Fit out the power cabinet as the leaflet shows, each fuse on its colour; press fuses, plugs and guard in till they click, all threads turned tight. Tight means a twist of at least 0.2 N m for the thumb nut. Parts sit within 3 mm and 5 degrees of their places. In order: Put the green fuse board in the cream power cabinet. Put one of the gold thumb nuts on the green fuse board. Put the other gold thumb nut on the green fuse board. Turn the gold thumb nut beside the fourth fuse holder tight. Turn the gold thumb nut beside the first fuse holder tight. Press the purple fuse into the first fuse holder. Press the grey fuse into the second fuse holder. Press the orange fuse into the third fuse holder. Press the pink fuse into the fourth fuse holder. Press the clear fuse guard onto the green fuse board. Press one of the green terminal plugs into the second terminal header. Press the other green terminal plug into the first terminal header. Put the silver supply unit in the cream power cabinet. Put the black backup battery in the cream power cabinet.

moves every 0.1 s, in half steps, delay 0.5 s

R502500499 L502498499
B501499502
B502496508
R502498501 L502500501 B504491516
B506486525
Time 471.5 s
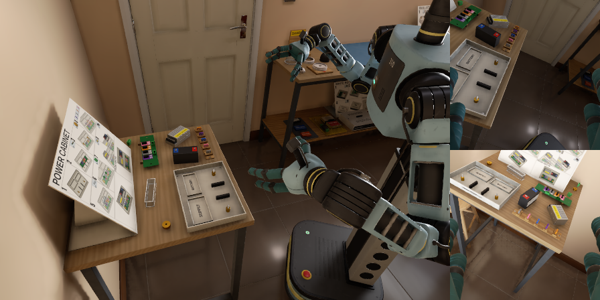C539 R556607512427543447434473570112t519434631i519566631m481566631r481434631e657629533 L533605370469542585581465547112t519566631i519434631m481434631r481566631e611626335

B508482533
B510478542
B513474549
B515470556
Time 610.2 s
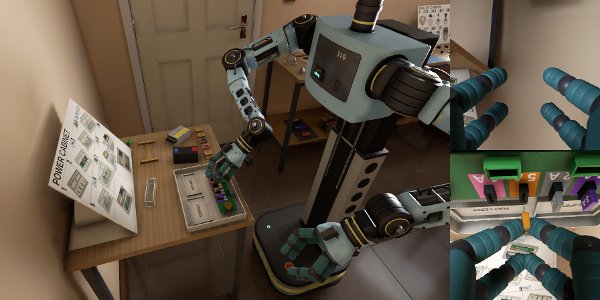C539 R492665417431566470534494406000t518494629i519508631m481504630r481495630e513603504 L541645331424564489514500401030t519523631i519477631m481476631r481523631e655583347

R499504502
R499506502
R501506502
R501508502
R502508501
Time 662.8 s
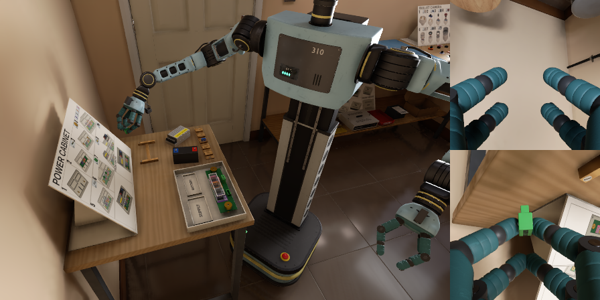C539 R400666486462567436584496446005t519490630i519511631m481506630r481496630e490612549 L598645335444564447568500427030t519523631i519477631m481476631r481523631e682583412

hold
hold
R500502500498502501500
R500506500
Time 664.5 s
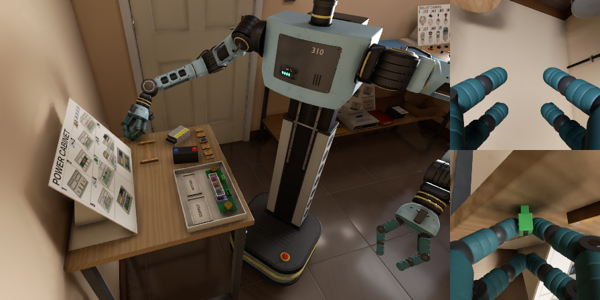C539 R402675486465566434586495450007t519489630i519512631m481507630r481495630e491616546 L598645334444564447568500427030t519523631i519477631m481476631r481523631e682583412

Rt500485500i500514499m500515500r500483500
Rt500488501i500512500m500515501r500483501
Rm500512500r500486500
Ri500503500r500493500
Rm500503500
hold
Rr500499500
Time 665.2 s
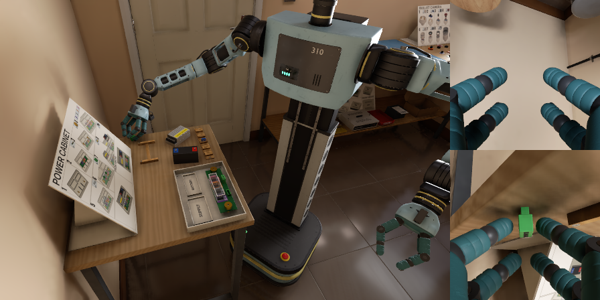C539 R402675486465566434586495450030t519476631i519523631m481519631r481482631e490616546 L598645334444564447568500427030t519523631i519477631m481476631r481523631e682583412

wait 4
R500498500
R500496500
R500490500
R501472502
R501452502500502500500
R502438499500514500500
R501434496502530499500
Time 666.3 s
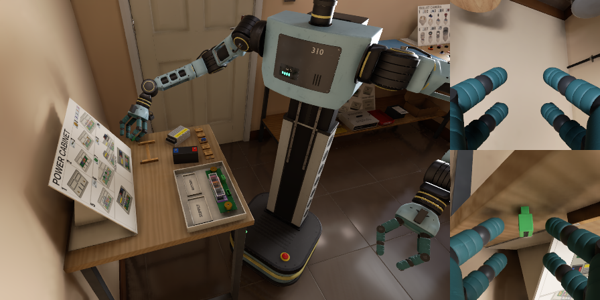C539 R402675486465566434586495450035t519475631i519525631m481525631r481475631e490616546 L598645334444564447568500427030t519523631i519477631m481476631r481523631e682583412

R501430489502550501500
R502424479502564501500
R498420467501576502500
R492420461501586502500
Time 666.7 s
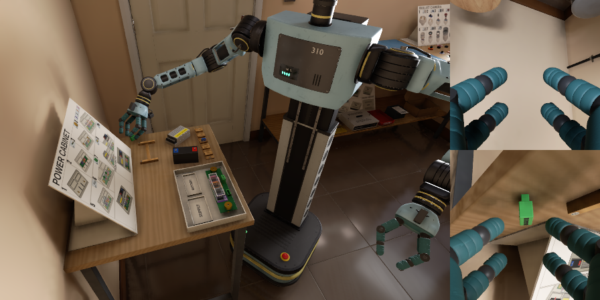C539 R402670486465566434586495449035t519475631i519525631m481525631r481475631e491613549 L598645334444564447568500427030t519523631i519477631m481476631r481523631e682583412

R485424458501594504500
R482430455501596504500
R483440457503596503500e429552390
R483450459502594501500e418536374
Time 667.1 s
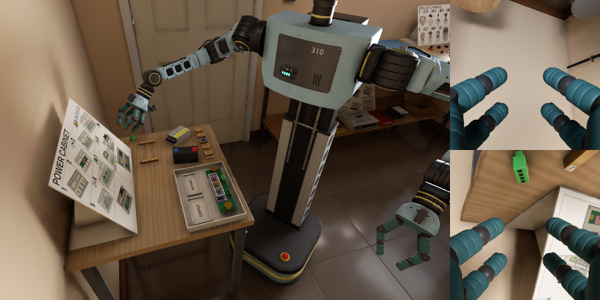C539 R402658484448568449567496426035t519474631i519526631m481525631r481474631e494608554 L598645335444564447568500427030t519523631i519477631m481476631r481523631e682583412

R488462468504588501500
R490474474504576501500
R495488483504558499500
R498496488502540499500
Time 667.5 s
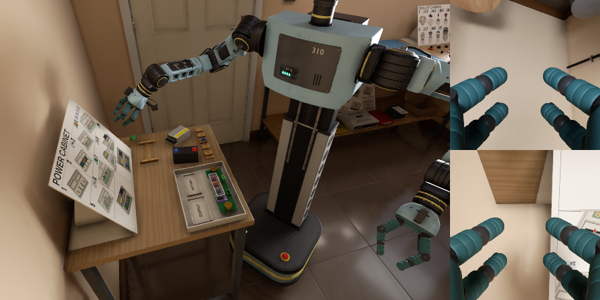C539 R399645477428567483521497402035t519474631i519526631m481525631r481474631e488619541 L598645334444564447568500427030t519523631i519477631m481476631r481523631e682583412

R501500496500524500500
hold
hold
hold
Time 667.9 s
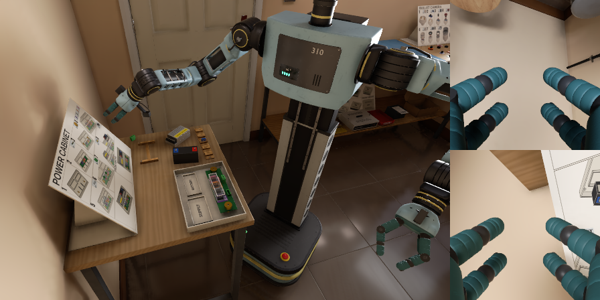C539 R397639473429567521471500404035t519474631i519526631m481525631r481474631e477622521 L598645334444564447569500427030t519523631i519477631m481476631r481523631e682583412

hold
hold
R501502502
hold
